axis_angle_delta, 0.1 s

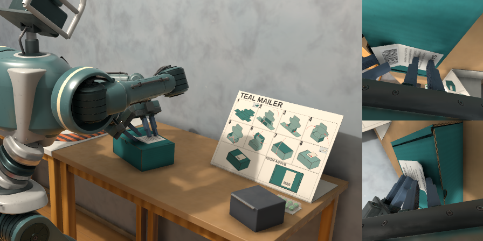R 427 -12 106, 72 -16 -68, -66 17 -73, 15. L 503 -21 101, -11 -51 -85, 97 -24 2, 17. Base. Camera -687 -1159 684, 73 61 -31, 65 -76 4

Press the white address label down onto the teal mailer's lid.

right position: 0.0 0.0 0.1; rotation: 0.11 0.98 0.16 0.3; gripper: 1.8
left position: 0.0 0.0 -0.9; rotation: 0.78 0.63 0.02 0.6; gripper: 1.8
